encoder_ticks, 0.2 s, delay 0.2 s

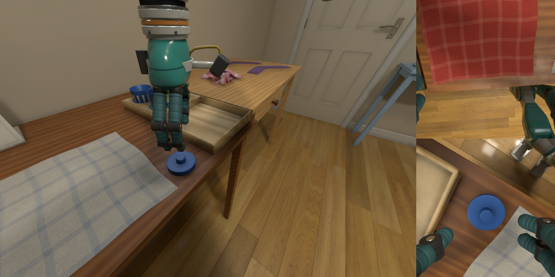R joints 69 64 -60 126 77 -89 -55, 370 -185 102, 1 1 -100, -64 76 0, 69, tips 0 -44 145, 12 42 147, -12 43 147. L joints 73 106 -58 129 -77 80 -46, 337 361 218, 0 0 -100, 0 -100 0, 126, tips 0 75 145, 12 -74 147, -12 -74 147. Torso joints 461. Base. Head -45 38. Camera 168 -61 260, 56 -56 -62, -71 -71 0
2832,2776,1362,3484,2925,1036,1428,69,0,-44,145,12,42,147,-12,43,147,2880,3252,1391,3520,1171,2963,1522,126,0,75,145,12,-74,147,-12,-74,147,461,0,0,2048,1536,2481

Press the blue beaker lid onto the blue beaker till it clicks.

2815,2760,1347,3466,2894,1050,1422,54,0,-34,145,12,33,147,-12,33,147,2880,3251,1391,3519,1171,2963,1522,126,0,75,145,12,-74,147,-12,-74,147,461,0,0,2048,1536,2481
